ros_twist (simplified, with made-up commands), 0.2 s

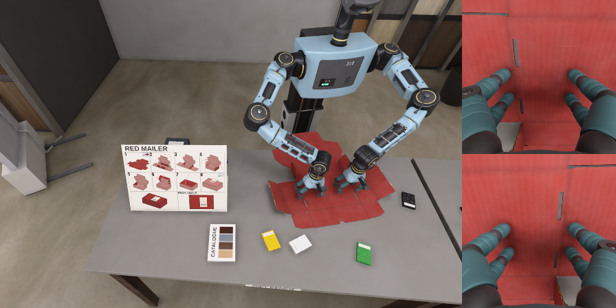R 462 -173 17, 0 0 -100, 0 -100 0, 72, tips 18 -44 131, 19 44 131, -19 44 131, -19 -44 131. L 463 11 17, -1 0 -100, 1 -100 0, 72, tips 19 44 131, 19 -44 131, -19 -44 131, -19 44 131. Base. Camera 1011 -606 986, -65 10 -75, 16 99 -1

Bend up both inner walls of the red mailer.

right_twist: {linear: {x: -0.004, y: 0.000, z: -0.003}, angular: {x: 0.00, y: 0.00, z: 0.00}}
right_gripper: {position: 0.072}
right_thumb: {thumb_x: 0.000, thumb_y: 0.000, thumb_z: 0.000}
right_index: {index_x: 0.000, index_y: 0.000, index_z: 0.000}
right_middle: {middle_x: 0.000, middle_y: 0.000, middle_z: 0.000}
right_ring: {ring_x: 0.000, ring_y: 0.000, ring_z: 0.000}
left_twist: {linear: {x: -0.003, y: -0.001, z: -0.003}, angular: {x: 0.00, y: 0.00, z: 0.00}}
left_gripper: {position: 0.072}
left_thumb: {thumb_x: 0.000, thumb_y: 0.000, thumb_z: 0.000}
left_index: {index_x: 0.000, index_y: 0.000, index_z: 0.000}
left_middle: {middle_x: 0.000, middle_y: 0.000, middle_z: 0.000}
left_ring: {ring_x: 0.000, ring_y: 0.000, ring_z: 0.000}
cmd_vel: {linear: {x: 0.000, y: 0.000}, angular: {z: 0.00}}
